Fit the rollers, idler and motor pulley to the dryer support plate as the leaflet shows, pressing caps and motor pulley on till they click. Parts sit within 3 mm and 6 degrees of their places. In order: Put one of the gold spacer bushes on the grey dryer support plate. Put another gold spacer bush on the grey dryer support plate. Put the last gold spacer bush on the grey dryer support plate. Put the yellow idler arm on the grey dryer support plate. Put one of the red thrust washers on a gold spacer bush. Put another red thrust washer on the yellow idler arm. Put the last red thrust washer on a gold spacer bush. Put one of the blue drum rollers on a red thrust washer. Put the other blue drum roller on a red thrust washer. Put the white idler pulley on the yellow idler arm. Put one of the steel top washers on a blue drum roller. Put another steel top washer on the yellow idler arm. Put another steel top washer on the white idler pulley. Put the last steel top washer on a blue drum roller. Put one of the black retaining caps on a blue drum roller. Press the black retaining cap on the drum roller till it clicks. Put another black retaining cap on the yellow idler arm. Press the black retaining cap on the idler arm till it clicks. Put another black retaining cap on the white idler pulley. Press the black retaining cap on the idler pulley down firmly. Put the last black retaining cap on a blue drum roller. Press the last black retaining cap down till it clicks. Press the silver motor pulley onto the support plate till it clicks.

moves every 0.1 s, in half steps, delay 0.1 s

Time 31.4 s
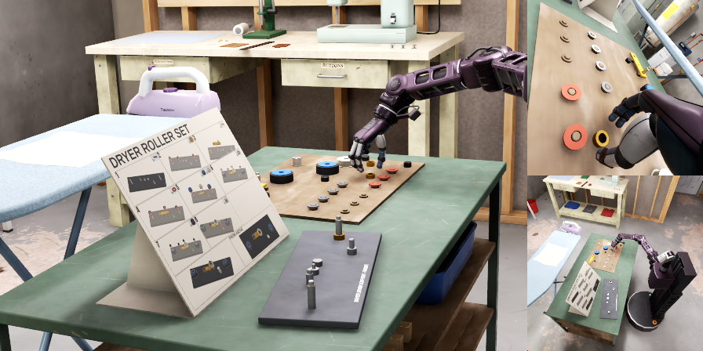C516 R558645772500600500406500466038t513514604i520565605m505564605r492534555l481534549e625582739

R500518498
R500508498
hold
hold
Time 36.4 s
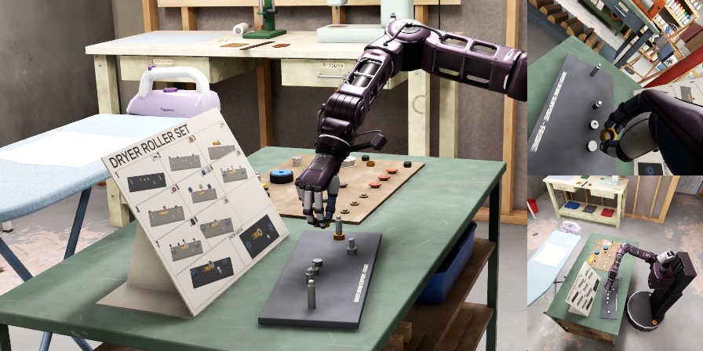C516 R519628622501600500437500422014t513524605i521550606m505552605r491536547l482535543e568561695

R478492387500506502500
R480492387500506502500e476504398
R480494387500508502500e480516397
R482498393500510502500e485534407
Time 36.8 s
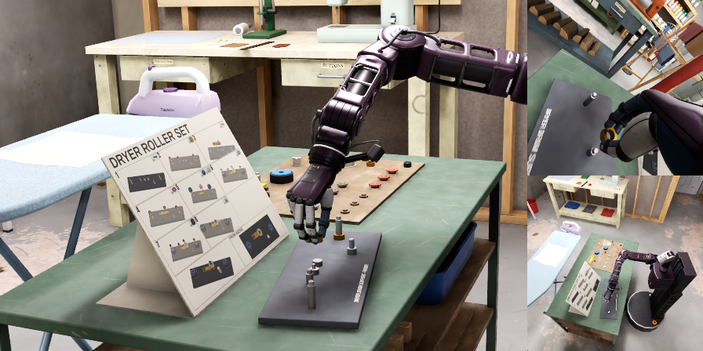C516 R515626599500600500434500425014t513524605i521550606m505552605r491536547l482535543e561562675

R483502405500510502500e489550417
R486508429500508502500e494554438
R491518453e497548456
R495520476e499538480
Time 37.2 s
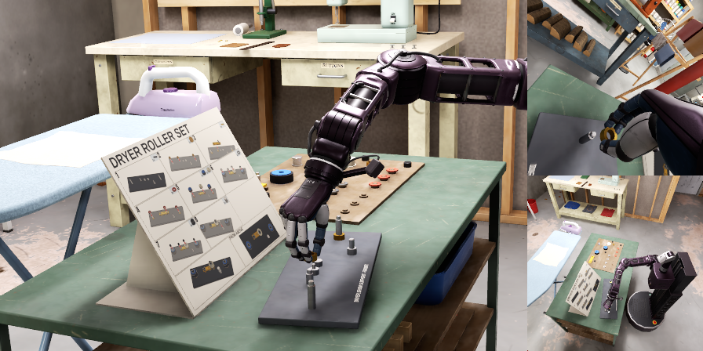C516 R512627582500600500430501429014t513524605i521550606m505552605r491536547l482535543e559570657

R499512490e498526492
R500504498e500514502
Rt503515496i498493498m499492497
hold
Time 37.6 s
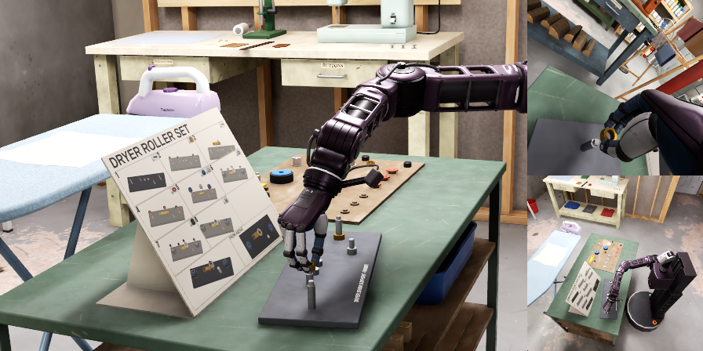C516 R511630579500600500429500430014t513524605i520550606m505552605r491536547l482535543e559576654

R502500500500502500500
hold
R502500500500500500500
hold
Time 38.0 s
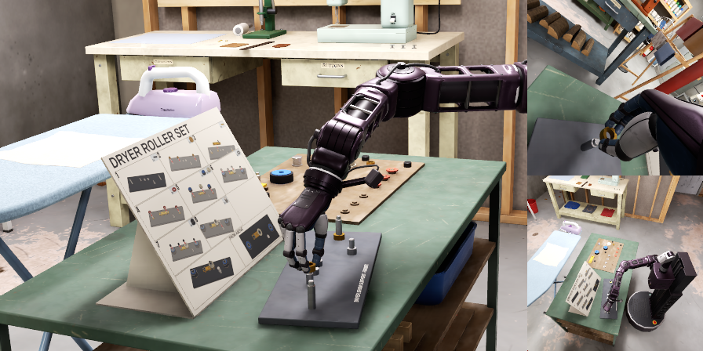C516 R511630579500600500429500430014t515525605i520551606m505551605r491536547l482535543e559576654

Rt500515495m500494497
hold
hold
hold
hold
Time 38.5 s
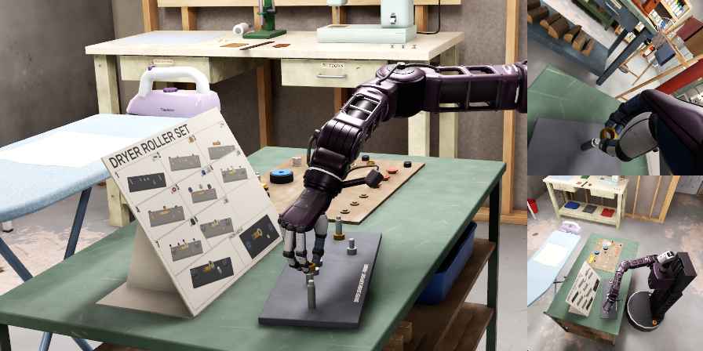C516 R511630579500600500429500430014t514525605i520551606m505551605r491536547l482535543e559577654

Rt499514496
hold
hold
R506508500
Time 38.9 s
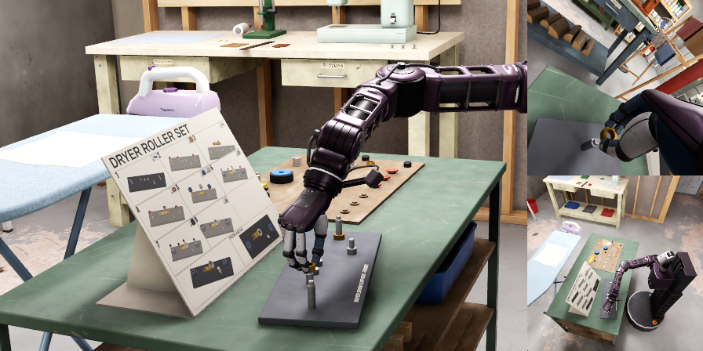C516 R511630579500600500429500430014t513525605i520551606m505552605r491536547l482535543e559577654

R508518500e500520508
R506518500e500526508
R502514500e502520504
R502514500e500518500
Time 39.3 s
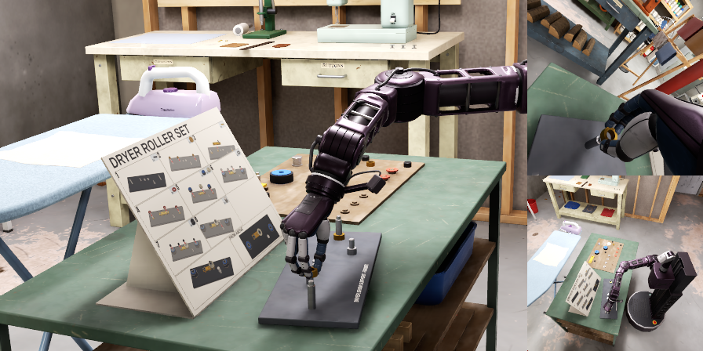C516 R512633579500600500429500430014t513525605i520551606m505552605r491536547l482535543e558580655

R502514500e500518500
R502514500e500522500
R502514498e502524502
R502520498e502524500
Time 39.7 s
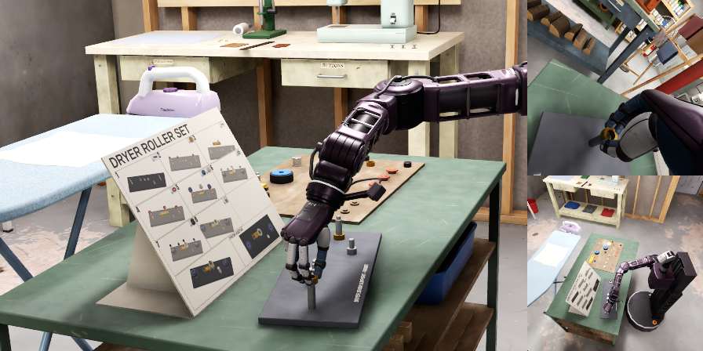C516 R512636579500600500429500430014t513525605i520551606m505552605r491536547l482535543e559584655

R502524500e502524500
R502526500e502526498
R502526500e504528500
R502526498e504530496
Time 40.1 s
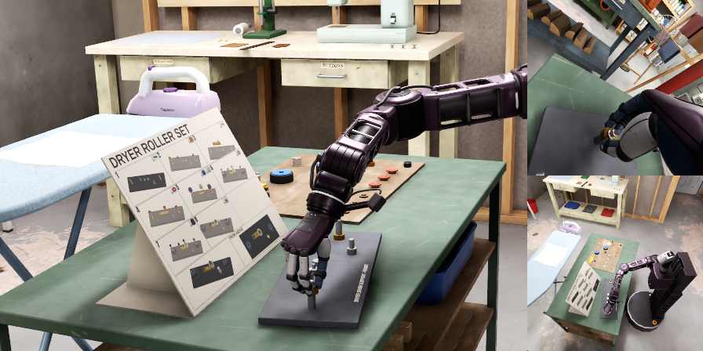C516 R512641579500600500429500430014t513525605i520551606m505552605r491536547l482535543e559589655

R502524498e504526496
R502518498e504524496
R500512500e504522498
Re502514498
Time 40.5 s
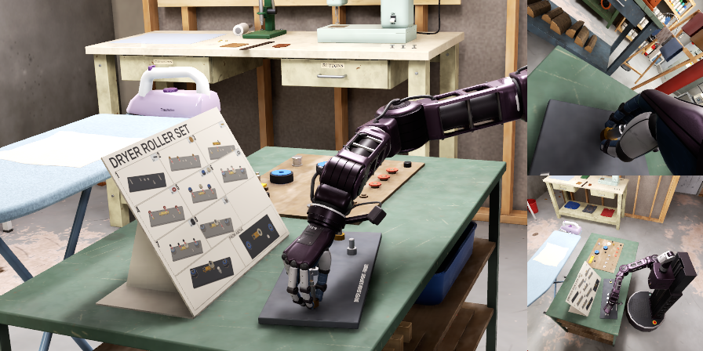C516 R512646579500600500429500430014t513525605i520551606m505552605r491536547l482535543e560594655

hold
hold
Rt500511497i500494498m500495498
Rt500504499i500498499m500498499
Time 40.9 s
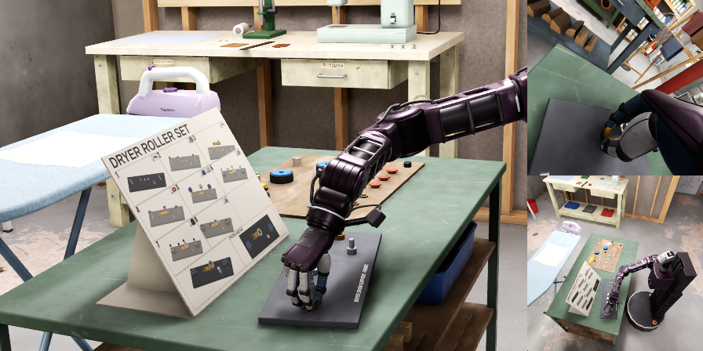C516 R512647579500600500429500430014t513525605i520551606m505552605r491536547l482535543e560596654

Rt500499500i500501500m500501500
Rt500497500i499504500m500503500
Rt500495500i500505500m500505500
Rt500488499i499515499m500513499r500500503l500500502
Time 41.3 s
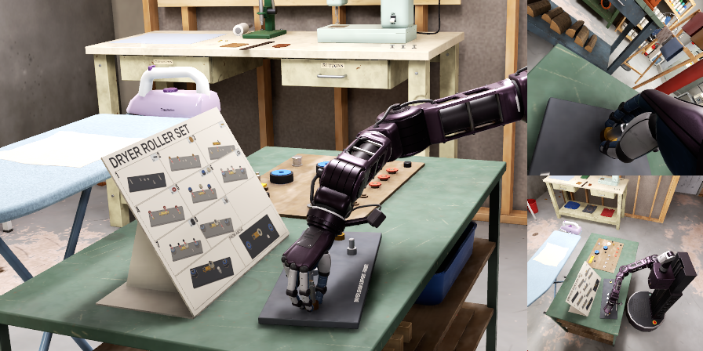C516 R512647579500600500429500430018t512523605i520553606m505553605r491536547l482535543e560596654

Rt500491500i500512500m500510500r500499503l500499503
Rt500495500i500508500r500498506l500498505
Ri500501500m501502500r500499503
Rr500500503l500500503
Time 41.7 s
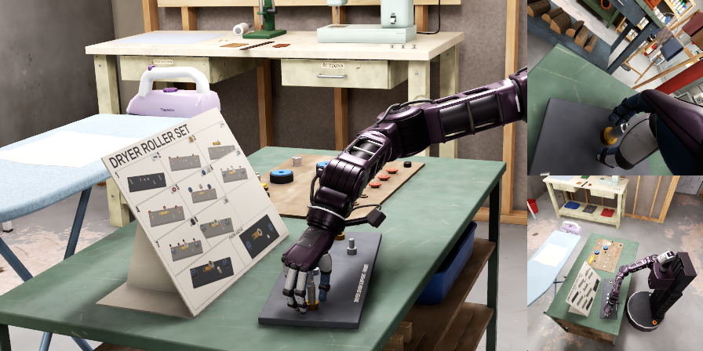C516 R512647579500600500429500430039t512513605i520565606m505564605r491535550l482534546e560596654

R502496498r500500502l501500501
R502480498l501500501
R502458502r500500502l501500501
R501434512500502500500l500500501
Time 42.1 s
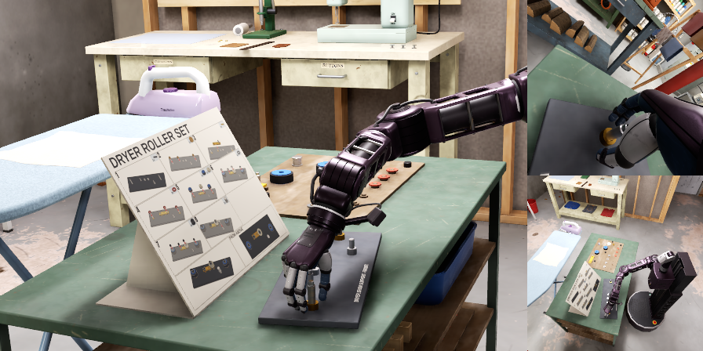C516 R512645579500600500429500430039t512514605i520565606m506565605r491534554l482533549e560595655

R503424526500506500500r500500501l500500501
R503436558500514500500e493456560
R503460588500522500500
R504480608500526500500
